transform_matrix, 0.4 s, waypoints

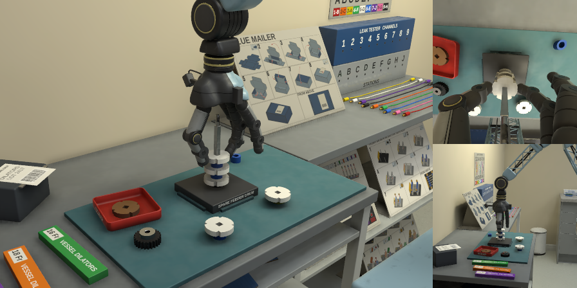R 638 38 108, 0 0 -100, 1 -100 0, 48, tips 0 -37 176, 30 94 176, 0 34 178, -30 94 176. Camera -60 639 505, 70 -60 -38, -65 -76 2
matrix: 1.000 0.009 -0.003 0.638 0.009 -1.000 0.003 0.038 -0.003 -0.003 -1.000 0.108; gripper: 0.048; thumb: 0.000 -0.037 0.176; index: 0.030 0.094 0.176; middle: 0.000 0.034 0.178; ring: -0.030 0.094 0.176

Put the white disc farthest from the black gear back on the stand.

matrix: 1.000 0.009 -0.001 0.638 0.009 -1.000 0.003 0.038 -0.001 -0.003 -1.000 0.109; gripper: 0.046; thumb: 0.000 -0.038 0.176; ring: -0.030 0.095 0.176
